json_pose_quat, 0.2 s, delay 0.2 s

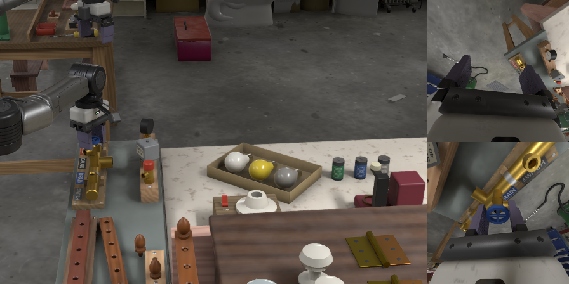R 443 -252 123, 0 0 -100, -62 -79 0, 39. L 445 151 283, 0 -2 -100, 67 -74 2, 94. Base. Camera 588 -1935 927, 9 90 -44, 100 -10 0
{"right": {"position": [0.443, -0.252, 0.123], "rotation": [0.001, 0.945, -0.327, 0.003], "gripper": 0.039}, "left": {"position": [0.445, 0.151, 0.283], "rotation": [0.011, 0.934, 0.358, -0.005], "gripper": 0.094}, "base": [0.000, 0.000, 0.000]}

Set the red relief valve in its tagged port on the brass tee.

{"right": {"position": [0.444, -0.252, 0.123], "rotation": [0.001, 0.941, -0.339, 0.003], "gripper": 0.049}, "left": {"position": [0.445, 0.150, 0.283]}}
